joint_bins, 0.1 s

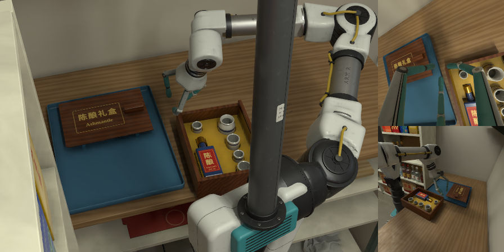R joints 117 50 -105 114 -98 72 41, 573 -145 124, 43 5 -90, -82 -40 -41, 37, tips 0 -25 200, 22 13 199, -22 13 200. Torso joints 287. Base. Camera -424 403 1223, 59 -35 -73, -51 -86 0

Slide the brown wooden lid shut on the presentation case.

125 119 130 118 127 126 133 53 128 128 128 128 128 128 128 128 128 128 128 128 128
